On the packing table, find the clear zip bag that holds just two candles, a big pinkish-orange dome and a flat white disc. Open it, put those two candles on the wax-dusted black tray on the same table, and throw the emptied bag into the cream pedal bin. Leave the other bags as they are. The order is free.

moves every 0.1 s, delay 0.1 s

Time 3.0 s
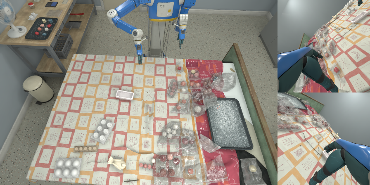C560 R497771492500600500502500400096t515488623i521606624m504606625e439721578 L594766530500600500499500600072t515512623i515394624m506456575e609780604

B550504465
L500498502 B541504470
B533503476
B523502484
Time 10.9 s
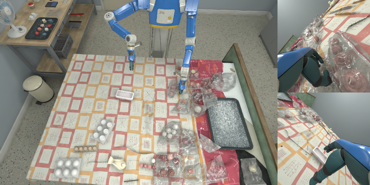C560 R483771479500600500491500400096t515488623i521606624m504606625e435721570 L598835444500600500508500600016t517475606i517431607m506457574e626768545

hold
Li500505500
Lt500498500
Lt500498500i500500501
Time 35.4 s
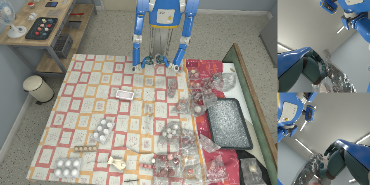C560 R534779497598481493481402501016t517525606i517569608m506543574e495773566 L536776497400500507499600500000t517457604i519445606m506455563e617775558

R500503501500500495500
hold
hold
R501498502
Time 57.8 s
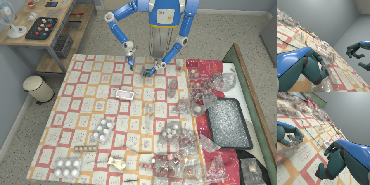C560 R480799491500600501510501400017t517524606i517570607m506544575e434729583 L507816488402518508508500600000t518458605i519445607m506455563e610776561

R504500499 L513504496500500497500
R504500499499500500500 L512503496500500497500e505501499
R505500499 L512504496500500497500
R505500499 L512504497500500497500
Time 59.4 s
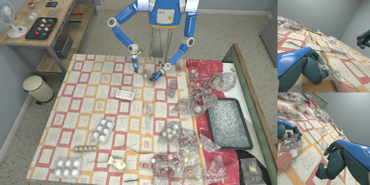C560 R492804487500600500510500400017t517524606i517570607m506544575e440738577 L524828480411545507508500600000t518458605i519445607m506455563e622773553

R510505498 L508505497500500494500
R510504498 L508505498500500494500
R507502500 L505503499
hold
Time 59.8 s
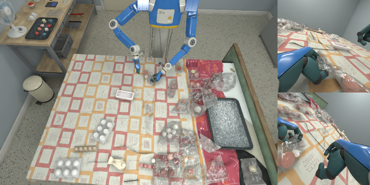C560 R496806486500600500510500400017t517524606i517570607m506544575e442742575 L527831478415552507507500600000t518458605i519445607m506455563e625770548

hold
hold
hold
hold
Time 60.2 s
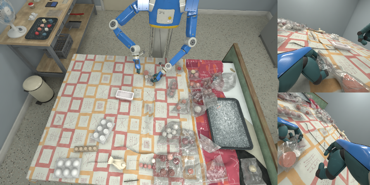C560 R496806486500600500510500400017t517524606i517570607m506544575e443742575 L527832478415553507507499600000t518458605i519445607m506455563e626769547

hold
hold
hold
hold
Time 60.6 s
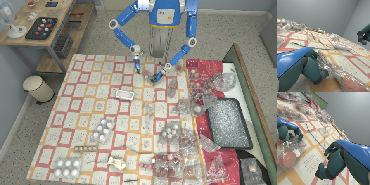C560 R496806486500600500510500400017t517524606i517570607m506544575e443742575 L527832478415553507507499600000t518458605i519445607m506455563e626769547

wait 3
L500493502499499502500
L500487504499498504500
L500485505500497505500
L501485505500497505500
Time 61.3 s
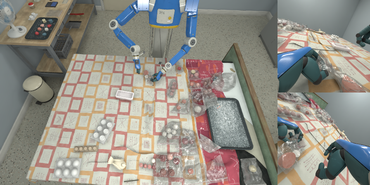C560 R496806486500600500510500400017t517524606i517570607m506544575e443742575 L527828479413550505506500600000t518458605i519445607m506455563e627771549

L501486506500496506500
L502486506499495507500
L501487507499494507500
L502487508499493508500
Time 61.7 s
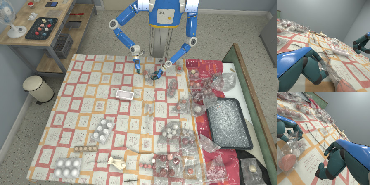C560 R496806486500600500510500400017t517524606i517570607m506544575e443742575 L527823481409542499499501600000t518458605i519445607m506455563e628774557

L502487509499491508500
L503489509499491508500t502491495i502509495
L503492506
L502496502500498502500t501492496i501508496
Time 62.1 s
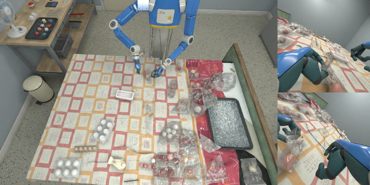C560 R496806486500600500510500400017t517524606i517570607m506544575e443742575 L527818484406532488488500599000t518458605i519445607m506455563e624780571

L501498500
hold
hold
hold
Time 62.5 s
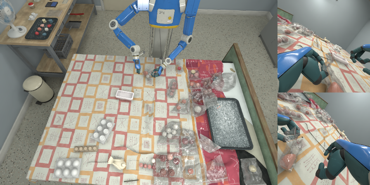C560 R496806486500600500510500400017t517524606i517570607m506544575e443742575 L527818484406532487487500599000t518458605i519445607m506455563e624780571

R504498501500498500500 L504500505500497500500
R507498500500496500500 L508502508500494499500
R508498500500495500500 L510504510500492499500
R508498500500495500500 L510504509500492498500
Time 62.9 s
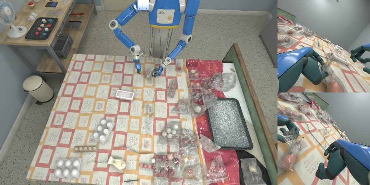C560 R497806486500600500512500401017t517524606i517570607m506544575e443742575 L529819485407532484483500598000t518458605i519445607m506455563e623781575

R508498500500495500500 L509504509501493498500
R508499500500495500500 L509505508501493497500
R508499500500494501500 L509506507501493496500
R508499500500494501500 L509507507502493496500
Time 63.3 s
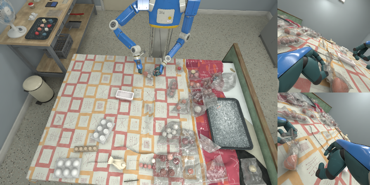C560 R501806485500600500521500402017t517524606i517570607m506544575e443742572 L533822488411536473471500596000t518458605i519445607m506455563e620782586

R509498501500495500500 L508507507502494495500
R509498501500495500500 L508507507502494495500e494501512
R510498500499494500500 L508508507502494495500
R509499500499494500500 L507507506502494495500
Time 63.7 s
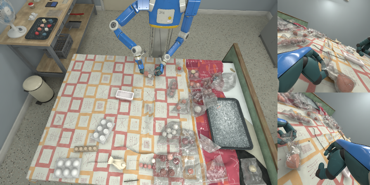C560 R504806485500600500528500404017t517524606i517570607m506544575e444741571 L536825490416543467463500593000t518458605i519445607m506455563e619782590

R510499501500494500500 L507508506502494495500
R510498500500494500500 L506508505503495495500e501500501
R511498500500495500500 L507509505503495495500e505500498
R510498500500495500500 L507507505502496495500e504500498
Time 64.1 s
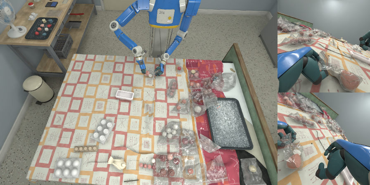C560 R507806485500600499536500407017t517524606i517570607m506544575e444741569 L539829492422550462456500590000t518458605i519445607m506455563e617782593

R507498501 L505505504501497497500
hold
hold
hold
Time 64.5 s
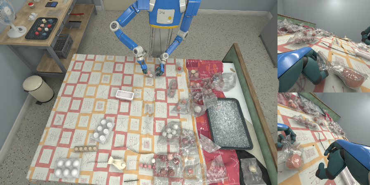C560 R510806485500600500540500408017t517524606i517570607m506544575e445741568 L541832493426554459452500588000t518458605i519445607m506455563e618782593

R501499500 L501498500500505500500
L503499500500511500500
L504499500500513500500
L504499501501514500500
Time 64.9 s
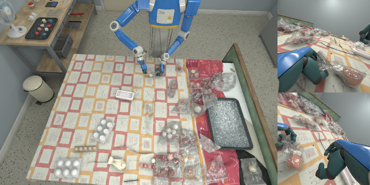C560 R510806485500600500540500408017t517524606i517570607m506544575e445741567 L541832493423554467461500592000t518458605i519445607m506455563e626782588

L504499501500514500500
L504499501500513500500t502491495i502509495
L503499501500513500500t502492496i502508496
L503498500500513500500t501492496
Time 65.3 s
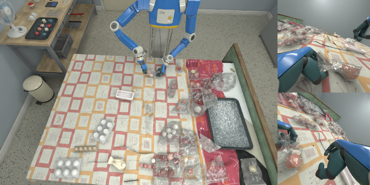C560 R510806485500600500540500408017t517524606i517570607m506544575e445741568 L542832494418554482479500598000t518458605i519445607m506455563e637779576

L503499500500514500500
L503499501501514500500e521483465
L504499501501513500500t501491495i500509494
L504498501500512500500t501492496i500508495
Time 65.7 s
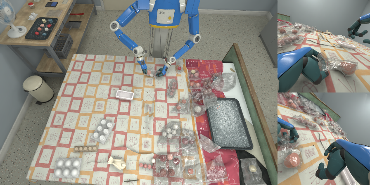C560 R510806485500600500540500408017t517524606i517570607m506544575e445741568 L543832495416555497496500600000t518458605i521445608m506455563e643775566

L502498501500508500500
hold
hold
hold
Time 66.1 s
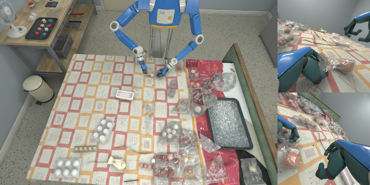C560 R510806484500600500540500408017t517524606i517570607m506544575e445741568 L544832495417555507508500600000t518458605i519445608m506455563e647771559

R516507505501502498500e508508496
R531516508502504496500
R539521509502505496500
R539521509501505496500
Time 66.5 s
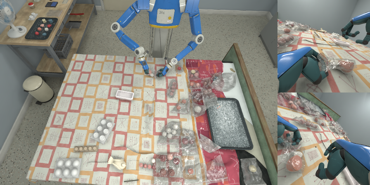C560 R518811486504600501537500407018t517524606i517570607m506544575e451748566 L544832495417555507508500600000t518458605i519445608m506455563e646771559

R538520510501505496500
R535520510501505496500
R531519508501504497500
R525517506501503497500
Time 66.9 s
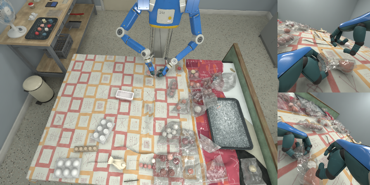C560 R534820490510599503530500405018t517524606i517570607m506544575e462759567 L544832495417555507508500600000t518458605i519445608m506455563e646771559

R517515505
R510515503500501499500
R505513502 L500499501
R502512501
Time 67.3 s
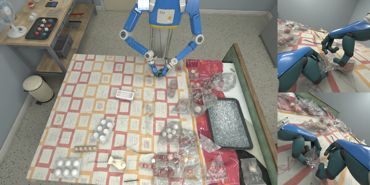C560 R540826491512599504528500404018t517524606i517570607m506544575e466762568 L544832495417555507508500600000t518458605i519445608m506455563e646771559

R501512501
R500513501
R499514501
R500513501t500499500
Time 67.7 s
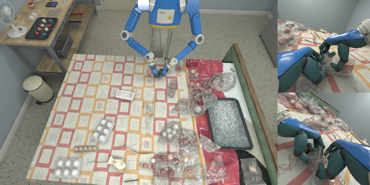C560 R541832491512599504528500404018t517524606i517570607m506544575e469764568 L544832495417555507508500600000t517458605i519445608m506455563e646771559

R499510501 Lt502492495i501509495
Rt499499501 Lt502490494i502511494
Lt502488492i502512492
Lt503486491i503514491
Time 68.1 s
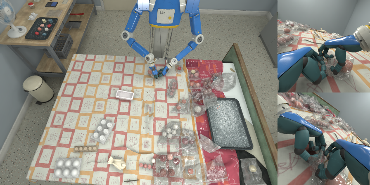C560 R541835491512599504528500404018t518524605i517569607m506544575e470765568 L544832495417555507508500600000t517458605i519446608m506455563e646771559

Rm500500499 Lt503488492i503512492
Lt502488493
R498501502t499499502 Lt502492496i502508496m500500499
R498493503501501500500 Lt502490495i502510495
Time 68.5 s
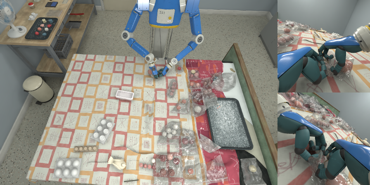C560 R541835491512599504527500404018t517524606i517569607m506544574e470765568 L544832495417555507508500600000t517457605i519446607m506455563e646771559

R497485505502502500500e492494498 Lt501492496i501508495
R497479507503502500500m500500501 Lt501492496
R496480508503503500500t500500499 Lm500500501
R497487506
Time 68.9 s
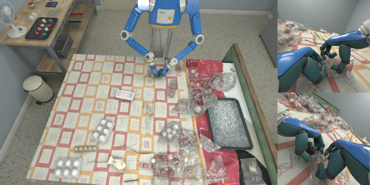C560 R540830492512599506525503403019t517523608i517569607m506544574e467763568 L544832495417555507508500600000t517458606i519445608m506455562e646771559

R499494503501501500500
R500498500
hold
hold
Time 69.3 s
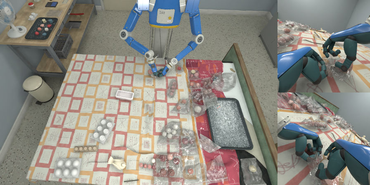C560 R539827494512599508523505403018t517523607i517569607m506544575e466763568 L544832495417555507508500600000t517458606i519445608m506455563e646771559

hold
R501504501
R502510501
R502513501
